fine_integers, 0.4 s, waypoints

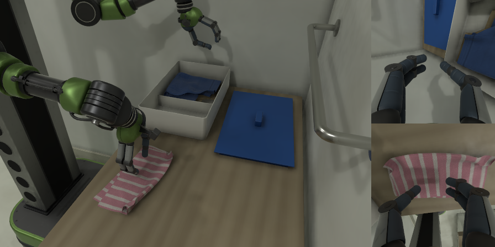R 473 -153 54, 5 0 -100, -7 -100 -1, 49, tips 0 -34 145, 12 33 147, -12 33 147. L 533 359 221, 74 2 -67, -67 -2 -74, 27, tips 0 22 145, 12 -21 146, -12 -22 146. Base. Camera 785 -626 574, -28 76 -58, 94 34 -1
47266,-15332,5360,-31320,1034,-856,4939,0,-3358,14510,1151,3282,14656,-1152,3301,14678,53275,35922,22098,-17498,16996,-7569,2669,0,2248,14535,1152,-2093,14647,-1151,-2169,14649,0,0,0

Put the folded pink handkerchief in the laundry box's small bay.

47369,-16003,1705,-31405,727,-526,4944,0,-3370,14508,1152,3305,14649,-1151,3263,14672,53294,35831,22047,-17501,17000,-7569,2636,0,2223,14529,1151,-2073,14698,-1152,-2135,14639,2,-10,1
